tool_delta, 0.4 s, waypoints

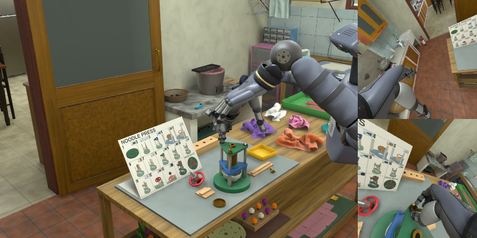R 177 752 1617, 1 100 0, -19 0 98, 9, tips 15 30 124, 15 63 125, 6 44 74, -10 40 66, -21 39 60. L 148 399 930, 0 100 0, 97 0 -26, 96, tips 15 12 123, 21 -106 124, 4 -106 125, -13 -107 122, -28 -104 102. Base. Camera 978, -1 37 93, 100 3 0

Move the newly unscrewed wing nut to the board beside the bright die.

R500500500500500500493t500505500i500495500m500500500r500500500l500500500 L500500500 B500500500
